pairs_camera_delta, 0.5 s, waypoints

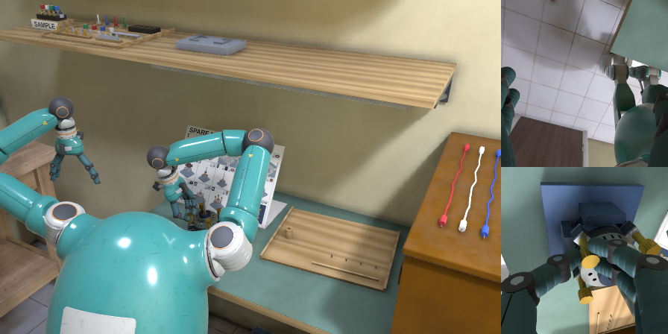R -203 156 1510, 30 79 54, 37 -61 70, 8, tips 0 -11 145, 12 11 146, -12 16 147. L -563 33 1497, 0 89 46, 98 10 -20, 126, tips 0 75 145, 12 -74 147, -12 -74 147. Camera 1815, 0 -89 -46

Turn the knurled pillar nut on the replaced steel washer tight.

R: position x=+0 y=-1 z=+1 rotation rx=+19.9 ry=+52.6 rz=+36.0 grip=-8 thumb thumb_x=+0 thumb_y=+11 thumb_z=-5 index index_x=+0 index_y=-8 index_z=-3 middle middle_x=+0 middle_y=-10 middle_z=-3 | L: position x=+0 y=+0 z=+0
